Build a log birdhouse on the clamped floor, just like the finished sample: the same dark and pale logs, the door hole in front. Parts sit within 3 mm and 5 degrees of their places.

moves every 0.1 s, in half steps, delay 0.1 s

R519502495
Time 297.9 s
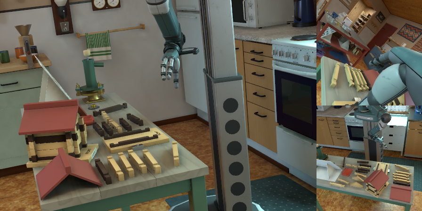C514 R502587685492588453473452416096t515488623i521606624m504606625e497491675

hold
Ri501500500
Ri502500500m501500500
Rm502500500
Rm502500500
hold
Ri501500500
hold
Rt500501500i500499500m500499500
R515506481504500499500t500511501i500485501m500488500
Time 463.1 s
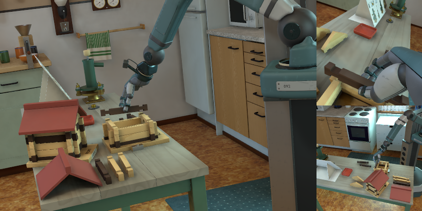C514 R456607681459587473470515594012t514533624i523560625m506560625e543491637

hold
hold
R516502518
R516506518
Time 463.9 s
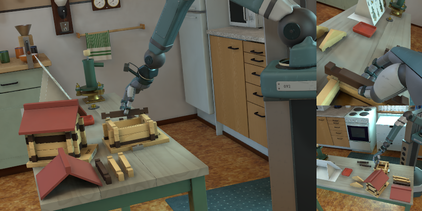C514 R456610682459587473471515594012t515533624i523560625m506560625e541493638

R513514517
R512512516t501509498i500496499m500496499
R512508516t500503499i500499499m500499499
R515502516t500499500i500501500m500501500
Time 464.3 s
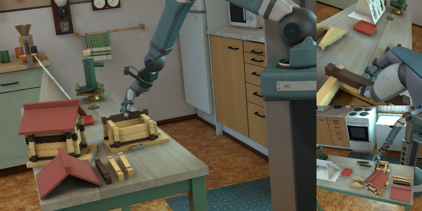C514 R456613682459587473470515594012t515533625i524560625m506560625e541495638

Rt500497500i500503500m500504500
Rt500495500i500505500m500505500
Rt500494500i500507500m500507500
Rt501496500i500505500m500505500
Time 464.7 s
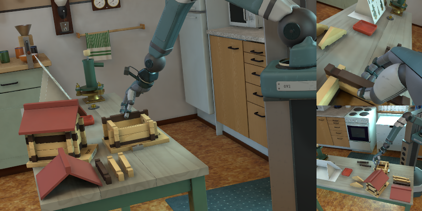C514 R456613682459587474471515594022t514528625i524565625m506565625e541495638

Rm500502500
Rt501500500
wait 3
R512472516
R510446510499494498500
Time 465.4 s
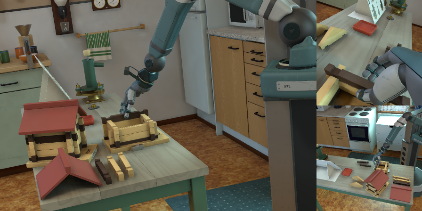C514 R456612682459587473471515594026t515526625i524567625m506567625e541494638

R499440488504482495500
R487454464511466491500
R473476440517452487500
R467496422522442483500
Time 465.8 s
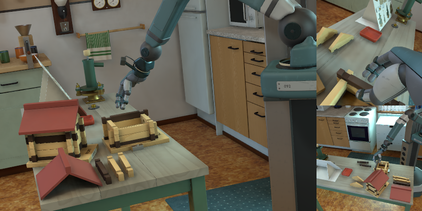C514 R453601674469591473456511589026t515526625i524567625m506567625e543488631

R467512412523438484500
R470522406525436486500
R472528402525436486500
R475530403525436486500
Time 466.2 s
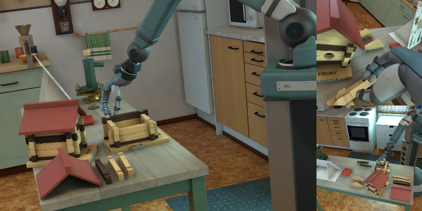C514 R445604653491598483422504562026t515526625i524567625m506567625e537489623

R480532399524436489500
R484532398525436490500
R489532397525436490500
R493532397524438492500
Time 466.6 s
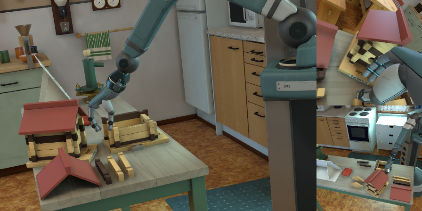C514 R441611631505600502402504521026t515526625i524567625m506567625e531493613

R497530398524440494500
R501532403524442494500
R504530424518454497500
R504526446512468499500
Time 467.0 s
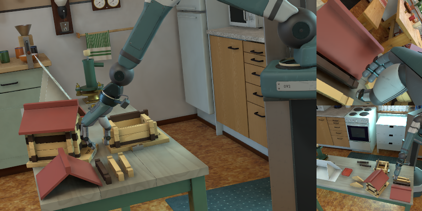C514 R439618610505597522403509479026t515526625i524567625m506567625e528496603

R505516474506482501500
hold
hold
hold
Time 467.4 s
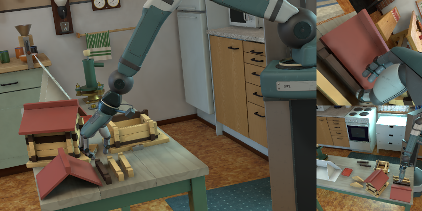C514 R439621605502596527405511469026t515526625i524567625m506567625e527497601

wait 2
R506500511
R507498512500500500500
R507498512
hold
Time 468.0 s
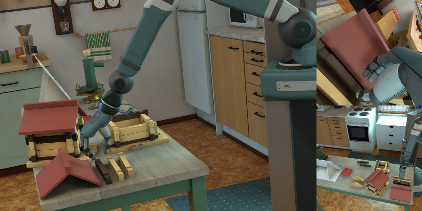C514 R440620605502596527405511469026t515526625i524567625m506567625e527497602

hold
R505504506t500502500i500499500m500499500
R504528505498502504500t500504499
R503552500498502507500t500508498i500497499m500497499
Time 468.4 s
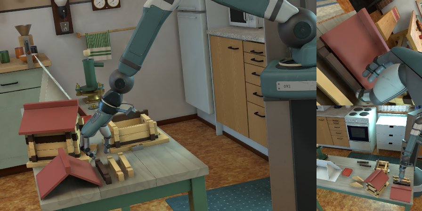C514 R440621606502596527405510470025t515527625i524567625m506567625e526498602

R505548494t500502500i500499500m500499500
R509530488497500502500t500504499i500498499m500498499
R510514487t500506498i499497499m500497499
R511512484t500498501i500499501m500500501
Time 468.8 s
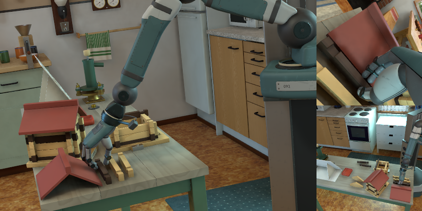C514 R440630603500597525405508470018t515532624i524565625m506565624e524503600

R511510481498498501500i500501501m500501501
R511508484t500498501i500502501
R509504493497500500500t500507498i500499499m500497499
Rt501512497i500497499m500495498
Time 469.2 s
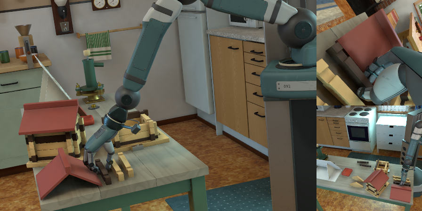C514 R442631599499597524405507469018t515531624i523564625m506564625e523503599

hold
Rt501505499m500497499
R504500505
Rm500496499
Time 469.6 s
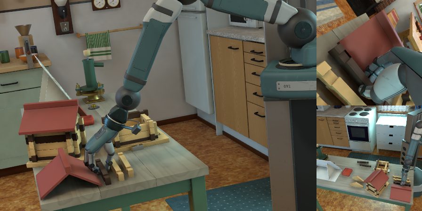C514 R442631598499597524405507470013t516535623i523563625m506562624e523503599

Rt500506498i500497499
hold
R504494505t500507498
R505468509498502501500
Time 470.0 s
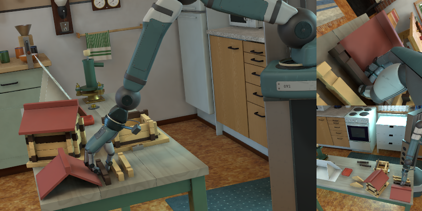C514 R442631598500597524405507470012t516535623i524563624m507562625e524503599

R506434518497506502500
R516406543491520505500
R527396570484534505500
R536402596478548507500
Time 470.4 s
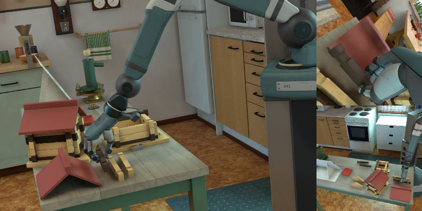C514 R444616603499598519402503479012t516535623i524563624m507562625e532490602

R542416612473556511500
R539430625473560514500
R535440633471562515500
R524448638469562516500
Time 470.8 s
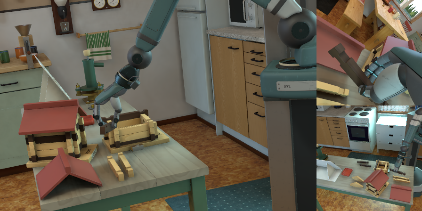C514 R451599623495600502402495520012t516535623i524563624m507562625e544478611

R513454644469562519500
R503462650470560521500
R493468655472558522500
R485478656474554522500
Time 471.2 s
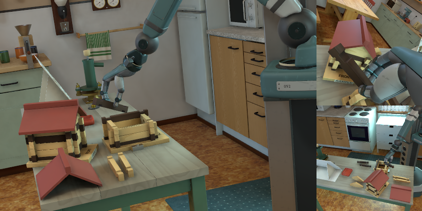C514 R450590649478597486422492563012t516535623i524563624m507562625e548478620

R482490656474550522500
R480506657477546523500
R483520655479542522500
R486540648482538522500
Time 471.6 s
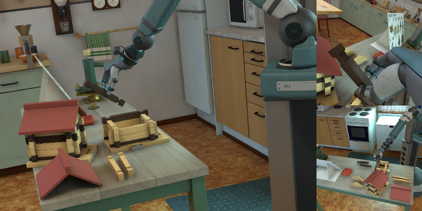C514 R442588676458589481451495587012t516535623i524563624m507562625e543487632

R491560639483534521500
R497588616486528518500
R504604590490520513500
R511600560495510509500
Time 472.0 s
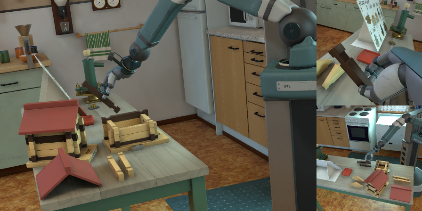C514 R436602699444581483473501596012t516535623i524563624m507562625e536506643

R515582536
R506558521498500504500
R493540513
R486530508498498504500
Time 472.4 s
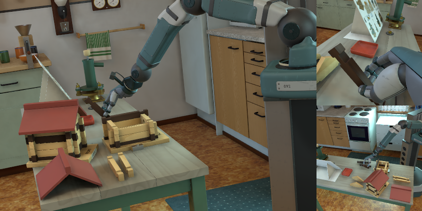C514 R434617702441579483476503597012t516535623i524563624m507562625e533519646

R489528509498498504500
R492530509497498502500
R492530509
R493532508497498502500
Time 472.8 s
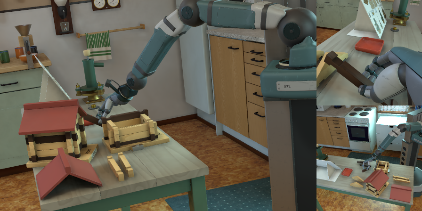C514 R428623701440578482475504597012t516535623i524563624m507562625e530527645

R499532508
R503532510
R504528512500498503500
R510520513
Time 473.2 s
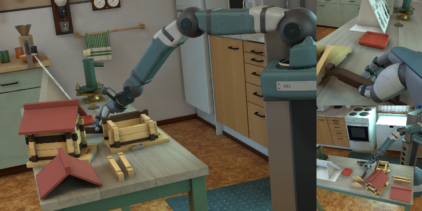C514 R425630700440578481475504597012t515535623i524563624m507562625e529535645

R513504513
R516474511
R519440508
R528402496497498500500
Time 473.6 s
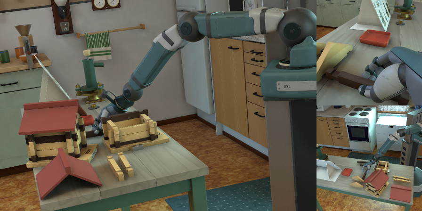C514 R425628700440577481475504597012t515535623i524563624m507562625e529530645

R541386481
R553388464496496498500
R564400448495496496500
R575414437495494496500t502507498i499496500m500496499
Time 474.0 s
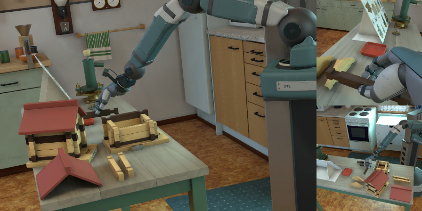C514 R432605692440578480474505596012t515535623i524563624m507562625e536503639

R584428429493494498500
R591444424492494496500
R594458422491494495500t501508498m499495498
R593484428494494495500
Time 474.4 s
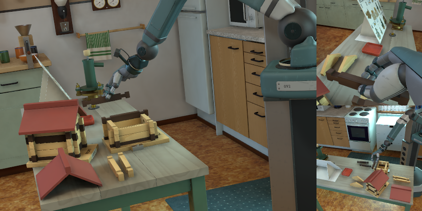C514 R447591674443578476472509596012t516535624i524563625m507561625e547482629

R589514436494494495500
R571550455i499495498
R550576474495496496500
R532578493
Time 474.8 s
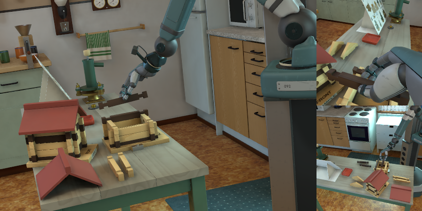C514 R462596659445579472470512595012t516535624i523562625m506561625e549479626

R521562507
R514534515
hold
Rt500509498
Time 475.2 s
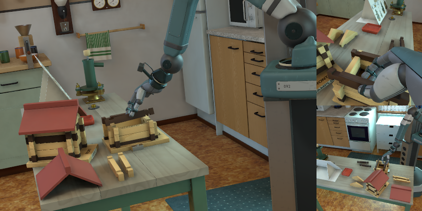C514 R464607657446579471470514594012t516535624i523562625m506561625e544484628

hold
R513500517500498503500
R518502516506496508500
R521506517511494514500
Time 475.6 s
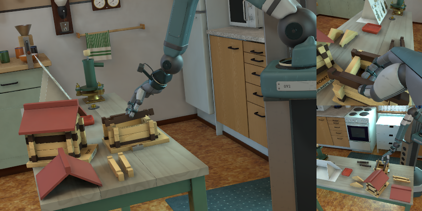C514 R464606657446579472469512594012t516535624i523562625m506561625e544484628

R521508517516494518500
R521510517516494518500
R518510516
R515510516
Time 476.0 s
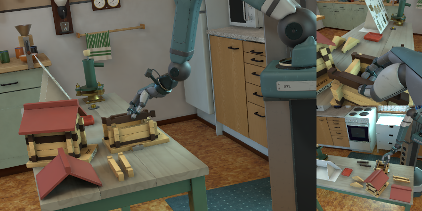C514 R466608658438576478465498594012t516535624i523562625m506561625e542488629

R513510517500498503500
R511512517
R511512517t499509497i500496499m500496499
R512512516
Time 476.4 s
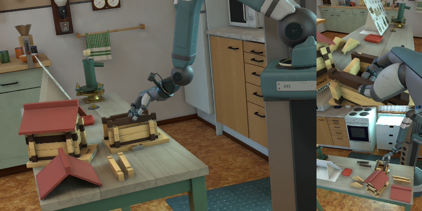C514 R466610658437575479465497594012t516535624i523562625m506561625e540490630

R512510516
R511510517t500507498i499497500m500497499
Rt500502500i500499500m500499500
R512502516t500499500i500501500m500501500
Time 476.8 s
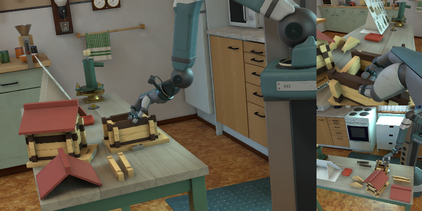C514 R466612657437575479465497594012t515535624i523562625m506561625e539491631

Rt500497500i500503500m500503500
Rt500495500i500506500m500505500
Rt500492500i500506500m500506500
Rt500494500i500502500m500503500
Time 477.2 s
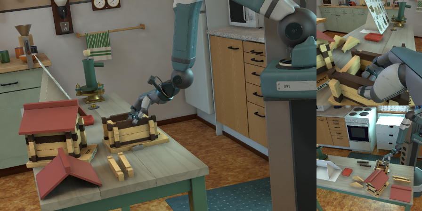C514 R466612657437575479465497594020t515531625i524567625m506565625e539491631

Rt500497500
hold
hold
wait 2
R511478517500498500500
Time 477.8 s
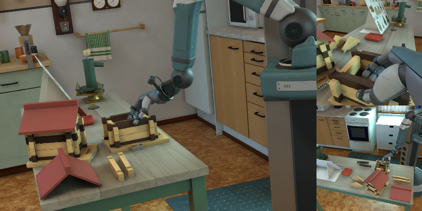C514 R466612657437575479465497594026t515526625i524567625m506567625e539491631

R504456515503494498500
R489446509513482487500
R471452502522468480500
R456460496529460475500
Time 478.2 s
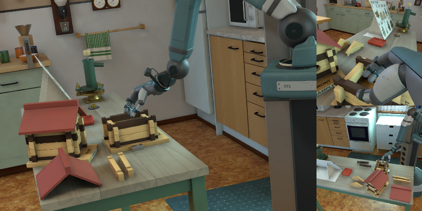C514 R462603656447582479454492588026t515526625i524567625m506567625e544483626

R450466491531454471500
R450470488534452471500
R452474487532452473500
R452478484532452475500
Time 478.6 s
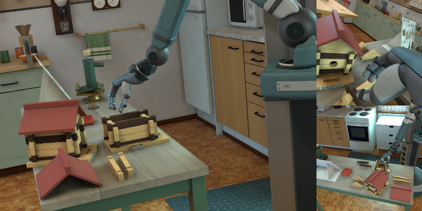C514 R450597651471595487425486565026t515526625i524567625m506567625e544481621

R454480483530452477500
R463482485524460482500
R474486492517470487500
R488492501508482494500
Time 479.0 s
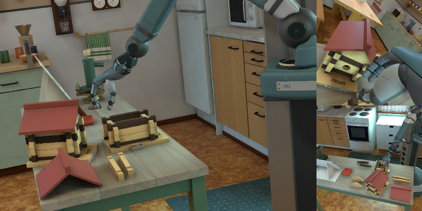C514 R441593646488599500408489538026t515526625i524567625m506567625e541483618

hold
R507500512498498501500
hold
B499500499
B493500494
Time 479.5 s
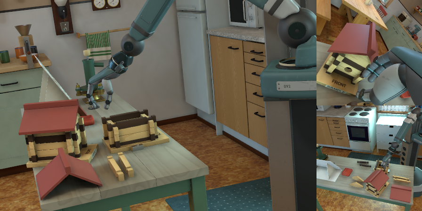C514 R440593645489599501407489536026t515526625i524567625m506567625e541483618

R508500514 B480500485
B465501470
R512498521 B453503453
R510500520 B444504445
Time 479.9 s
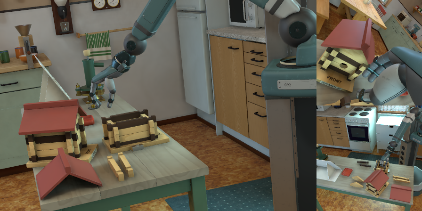C514 R445593660489599502408489539026t515526625i524567625m506567625e547483633

R509500515 B440505445
B439505447
B441505449
B449504459
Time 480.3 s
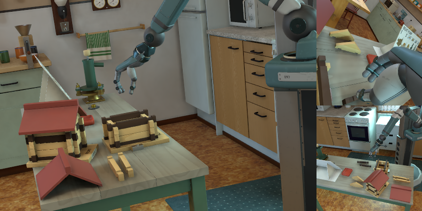C514 R464593705489599503415489551026t515526625i524567625m506567625e561483664

B460504468
B473503479
R488514501
R471524502
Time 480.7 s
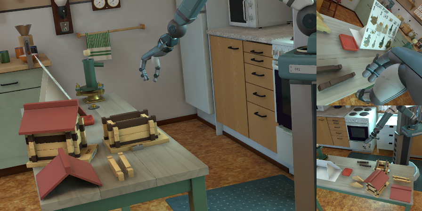C514 R482590732488599504420488558026t515526625i524567625m506567625e567486680

hold
R510492500501500502500
hold
hold
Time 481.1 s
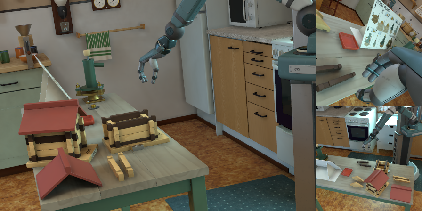C514 R480592731489599504419489558026t515526625i524567625m506567625e566486680

hold
hold
hold
hold
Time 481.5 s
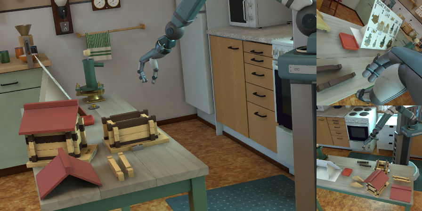C514 R479592731489599504419489558026t515526625i524567625m506567625e566486679

R500502500
R492510496505492496500 B500500500
R475524491510480490500
R457542483516466482500
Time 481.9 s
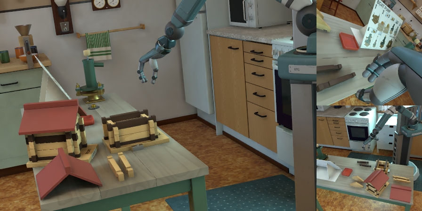C514 R478594731491599506416489554026t515526625i524567625m506567625e564488680

R442556477524454476500
R432566472528446474500
R430568468528442474500
R432568464529442475500
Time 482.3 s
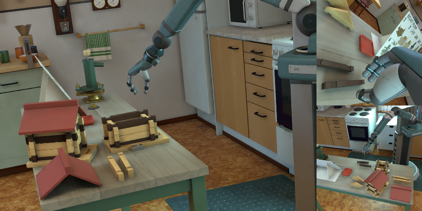C514 R466605727504598522402499521026t515526625i524567625m506567625e553503679

R436566463527442476500
R444558467524450482500
R456546473519460485500
R472530481511474491500
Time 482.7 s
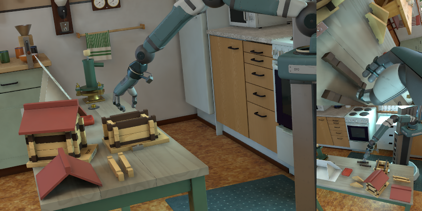C514 R454618721507591542403515483026t515526625i524567625m506567625e545519677

R487514490505488496500
hold
hold
hold
